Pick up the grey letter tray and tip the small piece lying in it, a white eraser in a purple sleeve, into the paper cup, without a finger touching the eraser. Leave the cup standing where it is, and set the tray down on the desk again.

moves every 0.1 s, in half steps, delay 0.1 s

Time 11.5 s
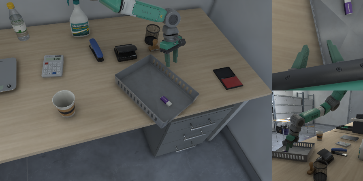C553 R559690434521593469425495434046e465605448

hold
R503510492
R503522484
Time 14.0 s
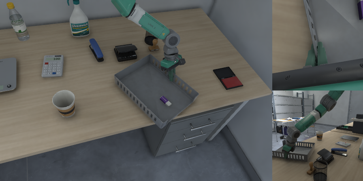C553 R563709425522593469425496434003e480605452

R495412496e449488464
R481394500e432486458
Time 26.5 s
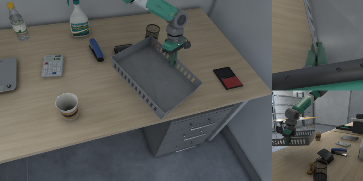C553 R560687426516596476426496433003e482582430

R508602501485500493500e529562564
R500584500e527550558
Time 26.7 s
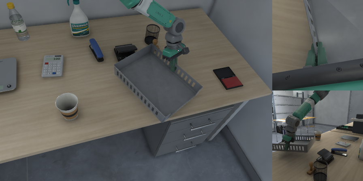C553 R562698426521594472426496433003e485588436

R497562501494502500500e523534544
R499538497e518520529
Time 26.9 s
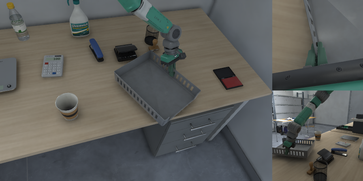C553 R562706426522593470425496434003e487592440

R498524499498500499540e513512519
R499512497499500502540e508504509
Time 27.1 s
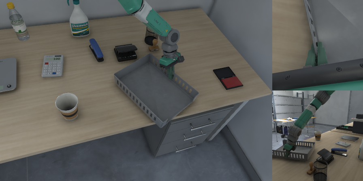C553 R562709426522593469425496434003e488594442

R498504499499500502540e505500504
hold
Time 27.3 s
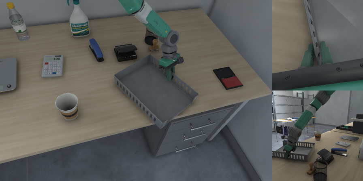C553 R562710426522593469425496434039e489594443

hold
hold
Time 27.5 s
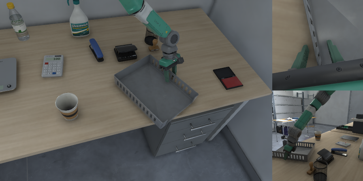C553 R562710426522593469425495434046e489594443

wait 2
R499490504
R496478507
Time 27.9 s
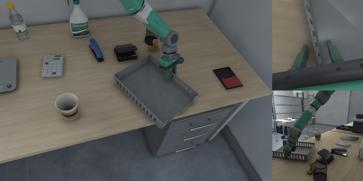C553 R562710426521593469425495434046e488593442

R489454513
R483436520
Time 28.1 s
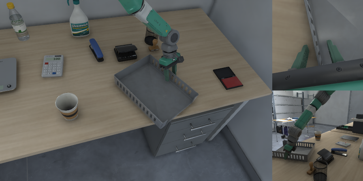C553 R561707427521593469425495434046e486592439

R479416527e454460447
R477408532500500500540e458454448
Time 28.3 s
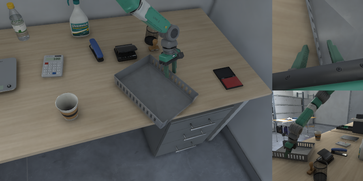C553 R559701429522593469425495434046e481589435

R479406531500500500540e463454454
R480420527500500500540e470464465
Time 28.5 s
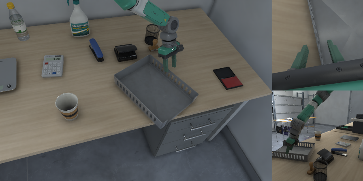C553 R557691432522592469425495434070e477584430

R487442521500500500530
R491464514
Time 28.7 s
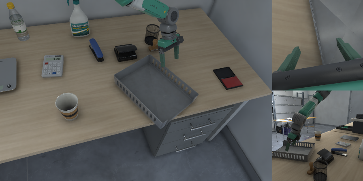C553 R555684435522592469425496434108e474581427

R496482507
hold
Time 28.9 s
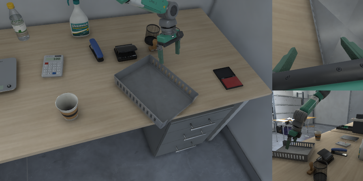C553 R555681436522592469425495434110e474580426

hold
hold
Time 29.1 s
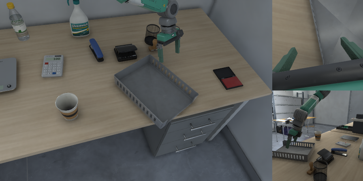C553 R554680436522592469425495434110e473580426

hold
hold
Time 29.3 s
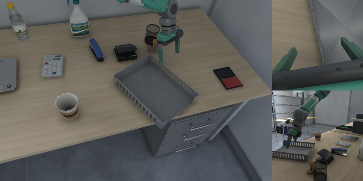C553 R554680436522592469425495434110e474580426

hold
hold
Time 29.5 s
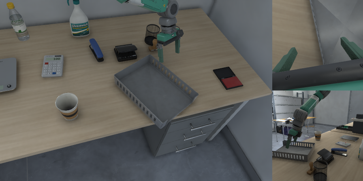C553 R554680436522592469425495434110e474580426

hold
hold
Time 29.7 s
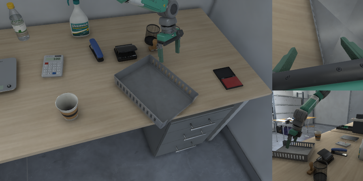C553 R554680436522592469425495434110e474580426

done
